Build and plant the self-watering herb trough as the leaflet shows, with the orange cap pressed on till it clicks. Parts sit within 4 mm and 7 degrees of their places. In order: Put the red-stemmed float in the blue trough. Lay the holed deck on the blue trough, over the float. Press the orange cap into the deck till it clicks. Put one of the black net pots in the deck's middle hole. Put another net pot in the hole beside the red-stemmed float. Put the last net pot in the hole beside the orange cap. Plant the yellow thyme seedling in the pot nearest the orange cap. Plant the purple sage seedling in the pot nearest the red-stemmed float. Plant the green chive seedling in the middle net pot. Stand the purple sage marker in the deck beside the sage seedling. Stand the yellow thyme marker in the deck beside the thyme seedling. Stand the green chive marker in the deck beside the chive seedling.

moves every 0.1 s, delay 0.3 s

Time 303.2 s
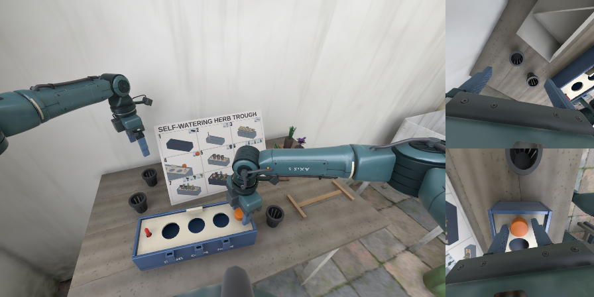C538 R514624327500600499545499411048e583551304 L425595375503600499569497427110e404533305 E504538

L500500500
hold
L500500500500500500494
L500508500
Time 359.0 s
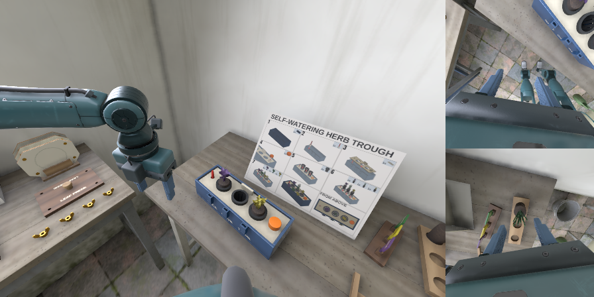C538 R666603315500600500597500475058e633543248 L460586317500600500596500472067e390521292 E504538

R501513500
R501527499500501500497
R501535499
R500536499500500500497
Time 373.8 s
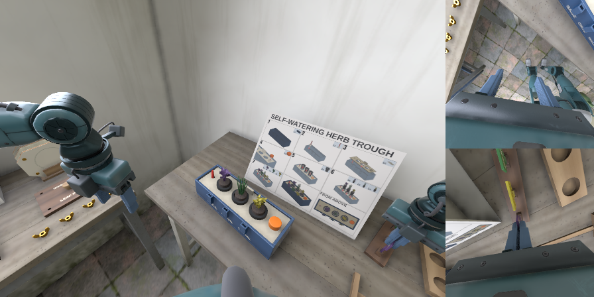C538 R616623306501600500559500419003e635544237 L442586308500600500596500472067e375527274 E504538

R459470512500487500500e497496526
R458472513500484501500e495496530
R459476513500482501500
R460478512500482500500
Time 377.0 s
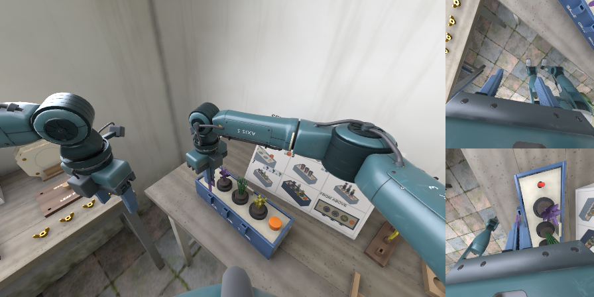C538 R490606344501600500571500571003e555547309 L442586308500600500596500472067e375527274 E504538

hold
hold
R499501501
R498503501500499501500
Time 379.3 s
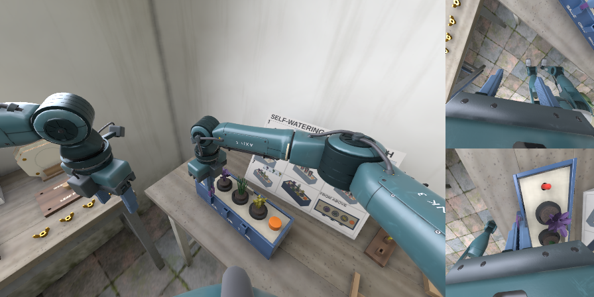C538 R490614345500600500570500571003e555551308 L442586308500600500596500472067e375527274 E504538

R500505500
R500505500
R500506500
R500506500
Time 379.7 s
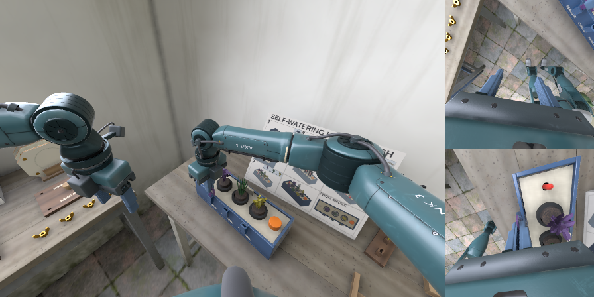C538 R490616345500600500570500571003e554552308 L442586308500600500596500472067e375527274 E504538

R500505500
R500504500
R500500500
hold
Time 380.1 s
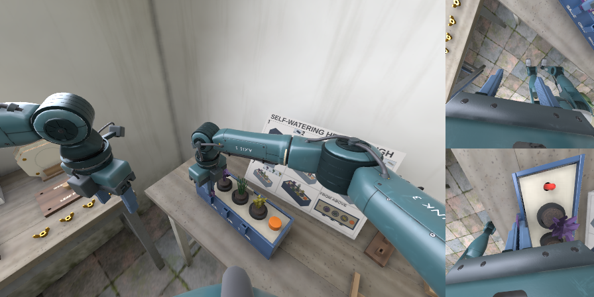C538 R490618345500600500570500571003e554553308 L442586308500600500596500472067e375527274 E504538

hold
hold
hold
hold
R500500500500500500513
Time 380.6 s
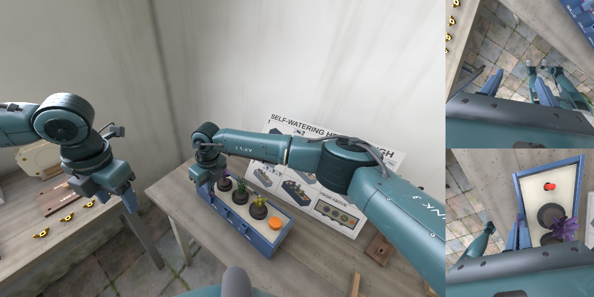C538 R490618345500600500570500571003e554553308 L442586308500600500596500472067e375527274 E504538

hold
hold
hold
hold
hold
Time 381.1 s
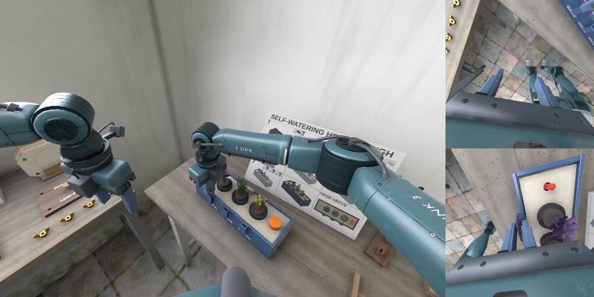C538 R490618345500600500570500571016e554553308 L442586308500600500596500472067e375527274 E504538

hold
hold
R500488500
R501474500
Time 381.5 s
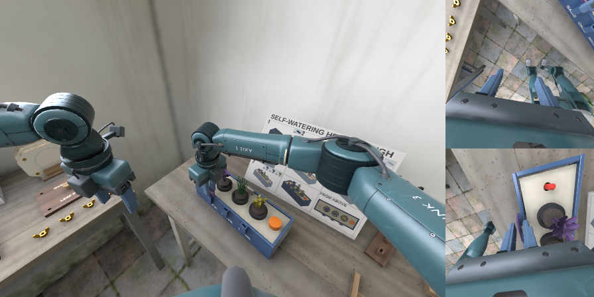C538 R490618345500600500570500571016e554553308 L442586308500600500596500472067e375527274 E504538

R506462499500499500500
R514456497500497500500
R527459495500494500500
R537467492500491500500
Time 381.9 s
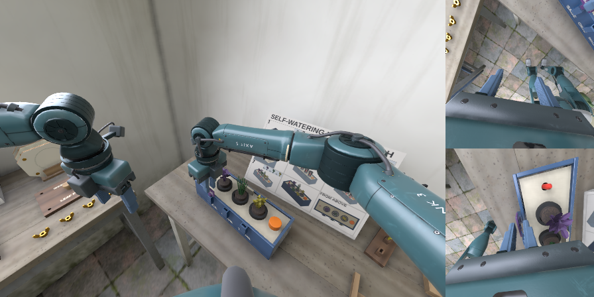C538 R490610345500600500570500571016e556548309 L442586308500600500596500472067e376527274 E504538

R544476490500488500500
R548483489500486499500
R551489489500484499500
R551494489499483500503
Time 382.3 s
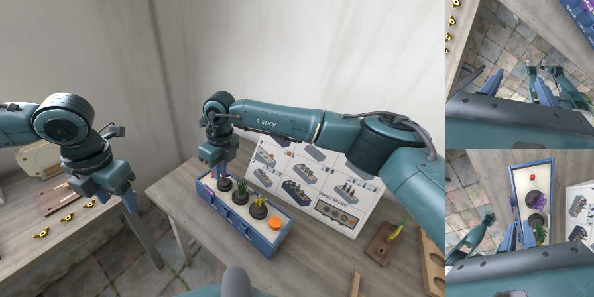C538 R502594342499600501562500578016e572541307 L442586308500600500596500472067e375527274 E504538

R552498489499483500500
R552500489500483499500
R551502489500483499500
R551504489500483500503
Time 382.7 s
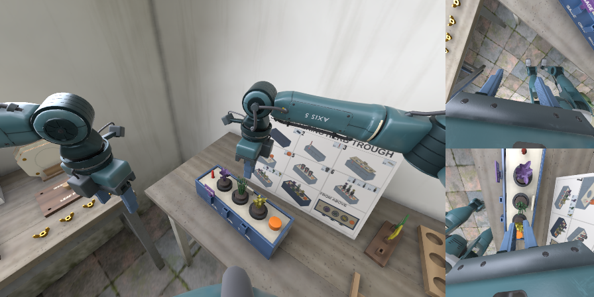C538 R525589337499600501541500591019e593539300 L442586308500600500596500472067e375527274 E504538

R551505489499483500500
R551506489499483499500
R550507489500483499500
R550509489500482500503
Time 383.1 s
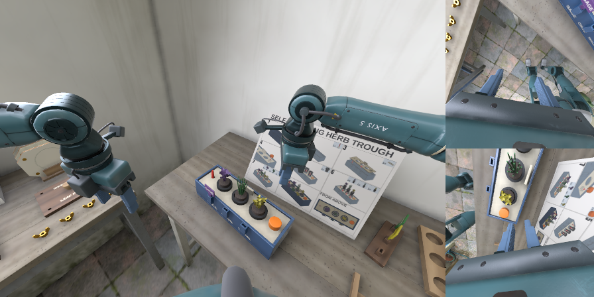C538 R547591332499600501516499599022e611541287 L442586308500600500596500472067e375527274 E504538

R550510489500482500500
R551511489500483500500
R550512490500483499500e519499464
R550513490500483499500
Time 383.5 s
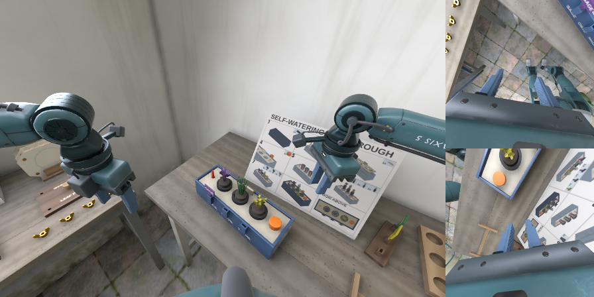C538 R569594327500600500490500599025e624543272 L442586308500600500596500472067e375527274 E504538

R549513490500483500500
R549515489500483500500
R549517489500484499500
R548518490500487499500
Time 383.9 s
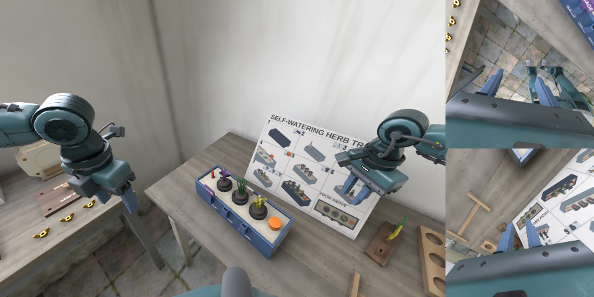C538 R592600322500600500465500594025e631543256 L442586308500600500596500472067e375527274 E504538

R547520490500490500500
R544521491500493500500
R537521493500496500500
R527520494
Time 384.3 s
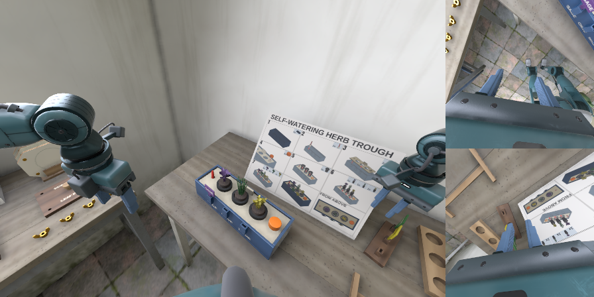C538 R613607318500600500446500584025e634544245 L442586308500600500596500472067e375527274 E504538

R517515496
R508510499
R502506500
R500503500
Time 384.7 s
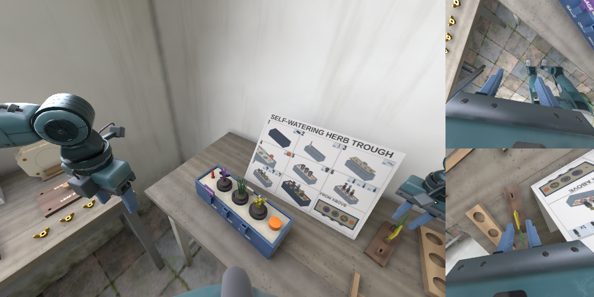C538 R627616314500600500442500581025e634544242 L442586308500600500596500472067e375527274 E504538

R500501500
hold
hold
R499510500
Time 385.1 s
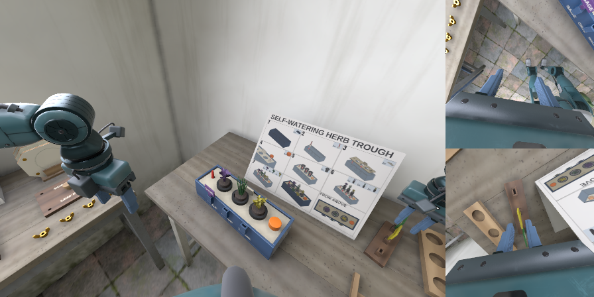C538 R629618314500600500442500581025e634545242 L442586308500600500596500472067e375527274 E504538

R499520500500499500500
R500521500
R500517500
R499512500
R500507500
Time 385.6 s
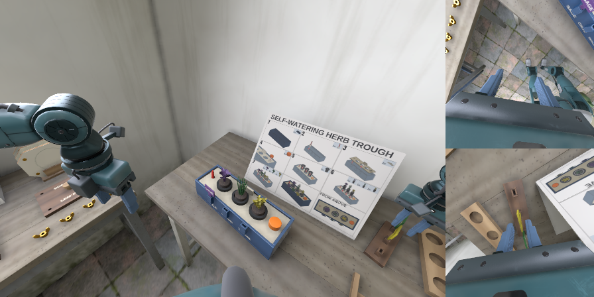C538 R628624314500600500441500581025e634546243 L442586308500600500596500472067e375527274 E504538

R500504500
hold
hold
R500500500500500500475
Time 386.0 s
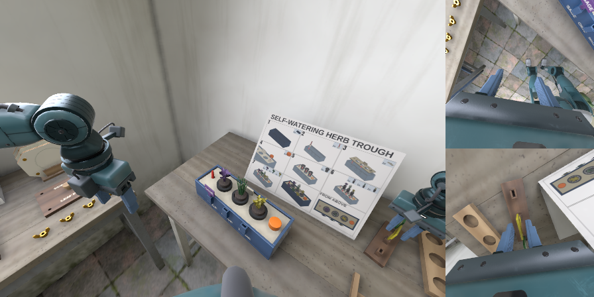C538 R629628314500600500441500581025e634547244 L442586308500600500596500472067e375527274 E504538

hold
hold
hold
hold
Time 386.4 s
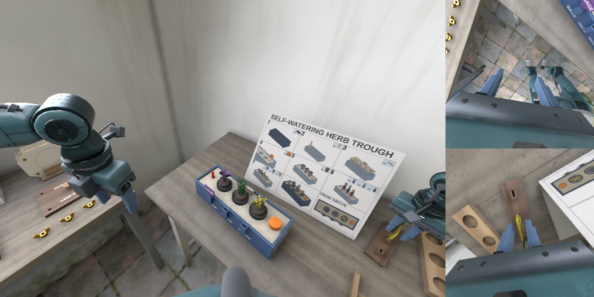C538 R628629314500600500441500581015e634547245 L442586308500600500596500472067e375527274 E504538

hold
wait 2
R500491500
R498481500
R488472500500502500500
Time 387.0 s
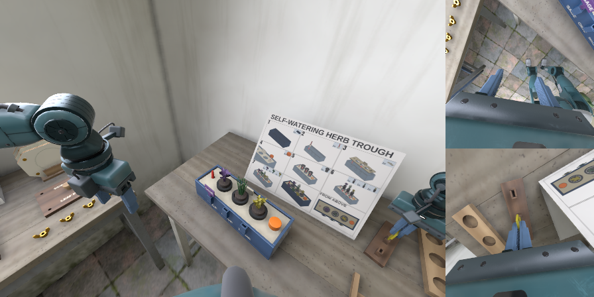C538 R628629314500600500441500581003e634547245 L442586308500600500596500472067e375527274 E504538

R476468501500504500500
R463471501500509500500
R455478501500513500500
R454484502500516500500e499497513
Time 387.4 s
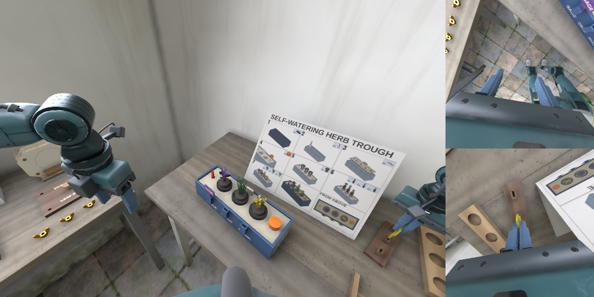C538 R625620314500600500443500582003e634545242 L442586308500600500596500472067e375527274 E504538

R457487502499518500500
R459489501499519501500
R459491501500519501500
R458492501500519500500
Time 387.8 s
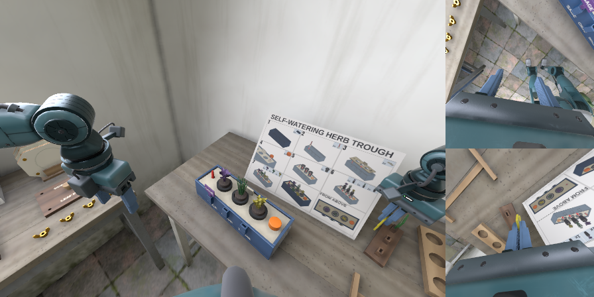C538 R606610315501600501461500592003e633544247 L442586308500600500596500472067e375527274 E504538

R458492501500519500500
R458492501500519500500
R458493502500519501500
R458494502500519501500e487500529
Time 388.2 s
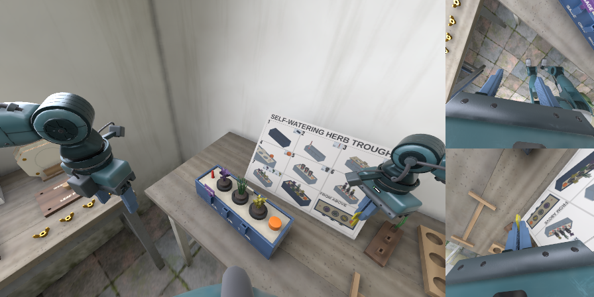C538 R588606316501600500488500599003e631545256 L442586308500600500596500472067e375527274 E504538

R458495501500520500500e485497531
R458495501500519500500e483500531
R458496501500519501500e479504531
R457496502500519501500e476503532
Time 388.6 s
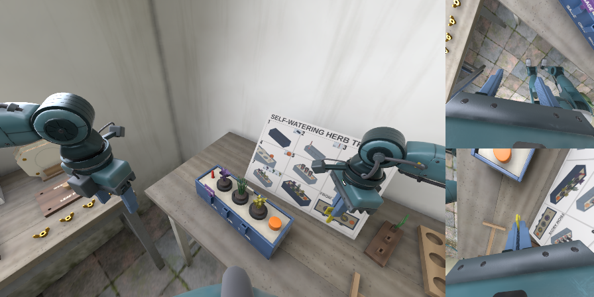C538 R569604316500600500517499599003e625545269 L442586308500600500596500472067e375527274 E504538

R457498502500519500500e473501533
R457499502500519500500
R456499501500519500500
R452501501500517501500
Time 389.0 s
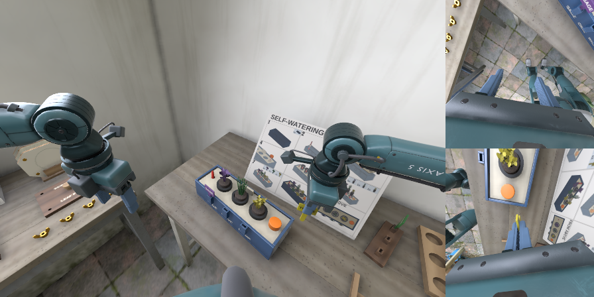C538 R550602317500600500544499590003e615546283 L442586308500600500596500472067e375527274 E504538

R449504502500514501500
R455508502500509500500
R465511501500505500500
R478511500
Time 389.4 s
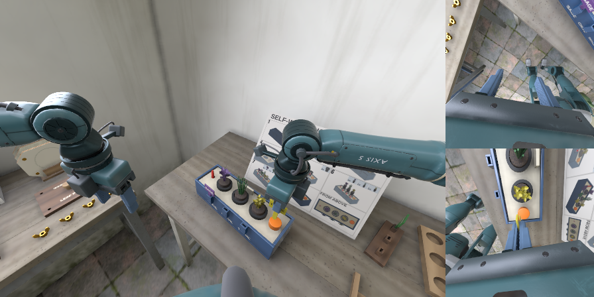C538 R530602318500600500566500575003e599547297 L442586308500600500596500472067e375527274 E504538

R490509500
R497506500
R499503501
R500501501
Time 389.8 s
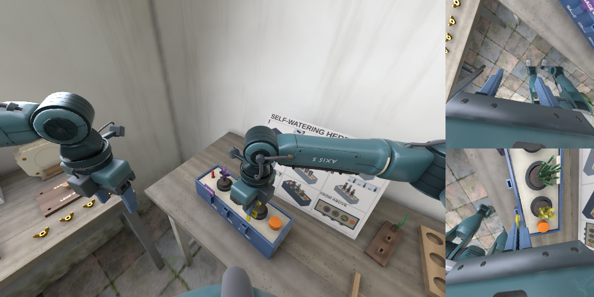C538 R517606318501600500571499571003e590550301 L442586308500600500596500472067e376527274 E504538

hold
hold
R499502499
R498504498501500501500
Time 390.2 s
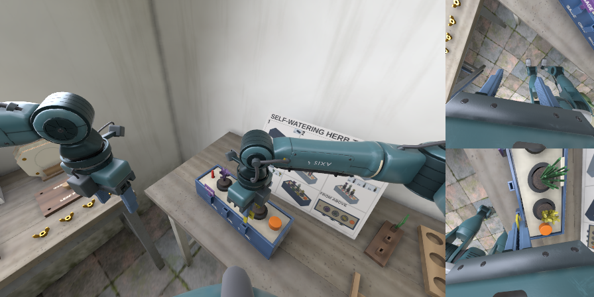C538 R517607318500600500570500571003e589551301 L442586308500600500596500472067e375527274 E504538

R498504499
R500504500
R500503500
R500502500
hold
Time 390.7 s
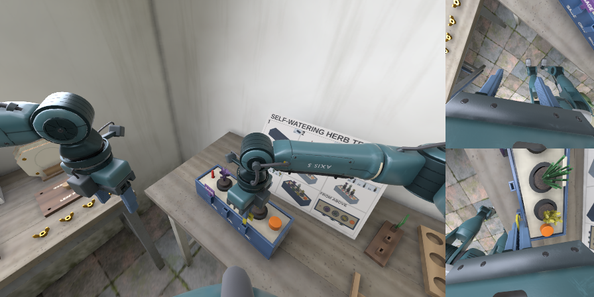C538 R516609318499600501571499571003e589552301 L442586308500600500596500472067e375527274 E504538

hold
hold
R500500499
R500501499
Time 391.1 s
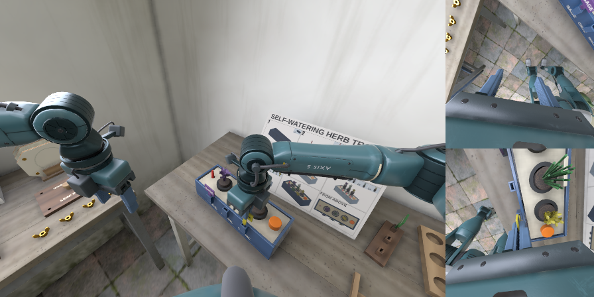C538 R516609318499600501570500571003e589552301 L442586308500600500596500472067e375527274 E504538

R500503499
R500504500
R500505500
R500505500
R500505500
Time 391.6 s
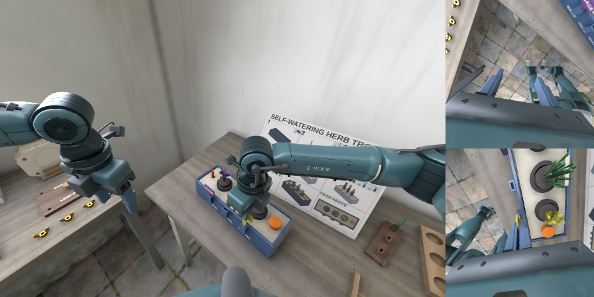C538 R516610318500600501570500571003e589552301 L442586308500600500596500472067e375527274 E504538

R500505500
R500505500
R500505500
R500506500
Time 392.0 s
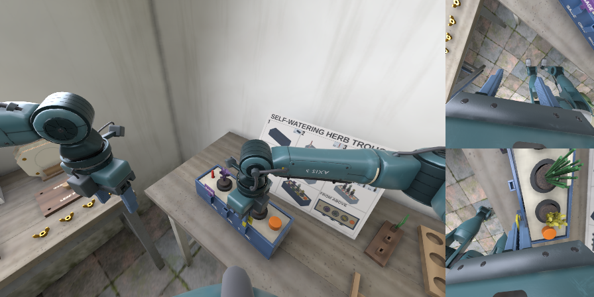C538 R516613318500600501570499571003e589554301 L442586308500600500596500472067e375527274 E504538

R500506500
R500505500
R500505500
R500505500
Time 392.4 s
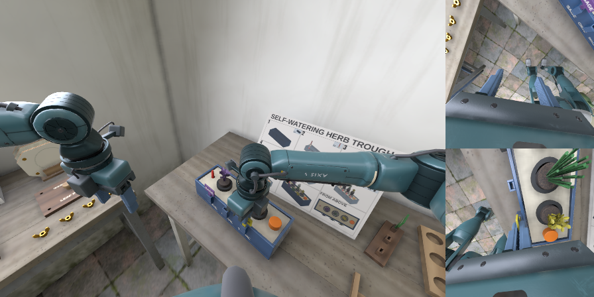C538 R516615318499600501570500571003e589555301 L442586308500600500596500472067e375527274 E504538

R500505500
R500505500
R500505500
R500500500
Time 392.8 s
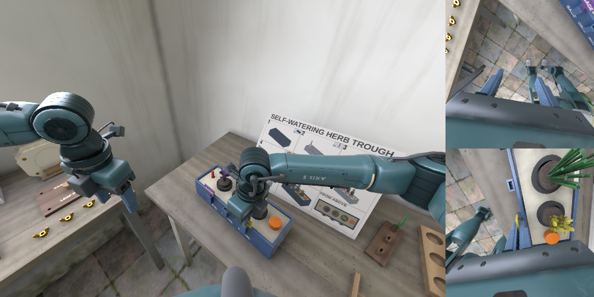C538 R516617318500600501570499571003e589556301 L442586308500600500596500472067e375527274 E504538

hold
hold
hold
hold
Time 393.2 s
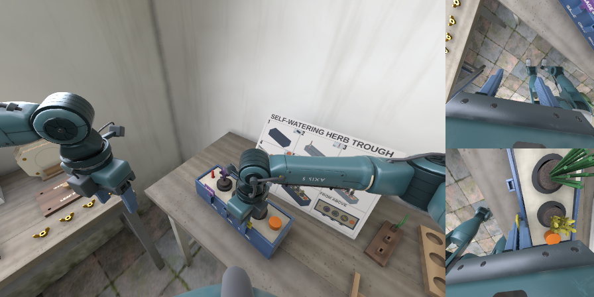C538 R516618317500600501570499571003e589556300 L442586308500600500596500472067e375527274 E504538

hold
R500500500500500500513
hold
hold
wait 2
